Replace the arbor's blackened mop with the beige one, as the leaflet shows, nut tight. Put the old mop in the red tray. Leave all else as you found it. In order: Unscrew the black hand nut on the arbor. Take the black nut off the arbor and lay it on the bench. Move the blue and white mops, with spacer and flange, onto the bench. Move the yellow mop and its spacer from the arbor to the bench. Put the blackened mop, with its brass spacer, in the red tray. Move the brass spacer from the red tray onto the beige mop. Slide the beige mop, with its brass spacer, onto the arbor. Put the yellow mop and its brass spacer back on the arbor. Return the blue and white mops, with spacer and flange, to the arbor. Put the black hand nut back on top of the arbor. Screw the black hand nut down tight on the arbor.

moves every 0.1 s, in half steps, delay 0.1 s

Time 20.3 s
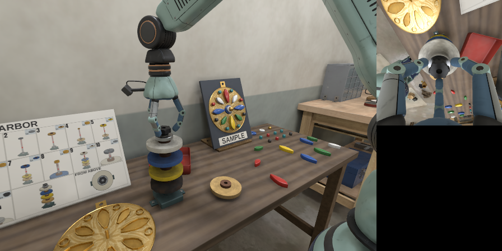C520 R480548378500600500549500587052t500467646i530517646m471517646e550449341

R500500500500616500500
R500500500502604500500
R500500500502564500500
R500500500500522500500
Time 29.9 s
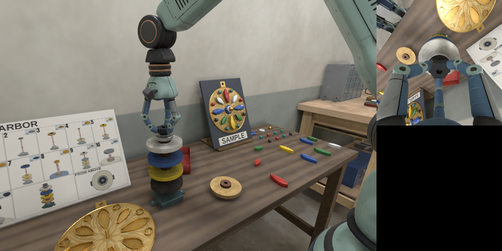C520 R480548378500600500412500547030t500477645i520511645m479511646e551448340

R498496500500386498500
R498496500498388500500
R500496500498386500500
R500496500500386500500
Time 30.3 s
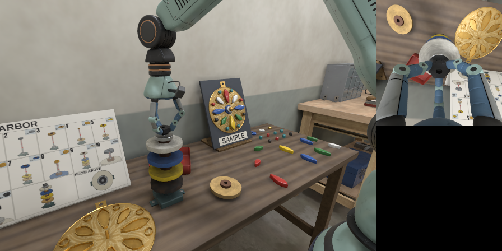C520 R480548378500600500407500462030t500477645i520511645m479511646e550449340

R498496500502386500500
R498496500500386500500
R500494500500386500500
R500494500500386500500
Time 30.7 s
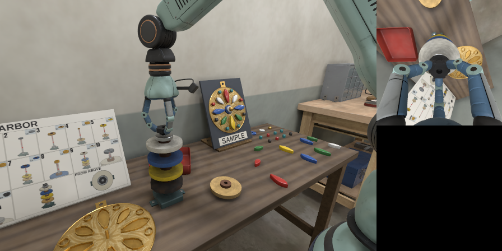C520 R480547378500600500459500409030t500477645i521511645m480511646e550449340

R500496500500386500500
R500494500500386500500
R500494500500386500500
R500494500500412500500t500528484m538481471
